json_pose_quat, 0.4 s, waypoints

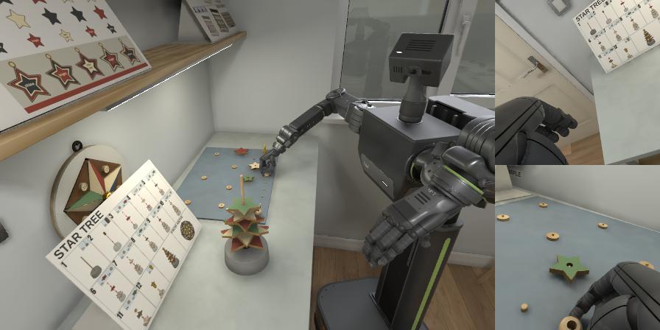R 414 -350 21, 12 49 -87, 97 -24 0, 7, tips 13 26 104, 13 54 105, 5 36 60, -8 34 53, -17 33 48. L 362 437 346, 0 0 -100, -100 0 0, 81, tips 13 10 103, 18 -89 104, 3 -90 105, -11 -90 102, -24 -88 86. Base. Camera 635 746 704, -11 -86 -49, -99 15 -5
{"right": {"position": [0.414, -0.350, 0.021], "rotation": [0.160, -0.761, -0.595, -0.203], "gripper": 0.007, "thumb": [0.013, 0.026, 0.104], "index": [0.013, 0.054, 0.105], "middle": [0.005, 0.036, 0.060], "ring": [-0.008, 0.034, 0.053], "little": [-0.017, 0.033, 0.048]}, "left": {"position": [0.362, 0.437, 0.346], "rotation": [0.001, 0.707, -0.707, 0.000], "gripper": 0.081, "thumb": [0.013, 0.010, 0.103], "index": [0.018, -0.089, 0.104], "middle": [0.003, -0.090, 0.105], "ring": [-0.011, -0.090, 0.102], "little": [-0.024, -0.088, 0.086]}, "base": [0.000, 0.000, 0.000]}

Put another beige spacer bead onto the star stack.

{"right": {"position": [0.416, -0.346, 0.058], "gripper": 0.000, "thumb": [0.014, 0.036, 0.101], "index": [0.015, 0.045, 0.102], "middle": [0.005, 0.036, 0.057], "ring": [-0.008, 0.034, 0.051], "little": [-0.017, 0.033, 0.045]}}
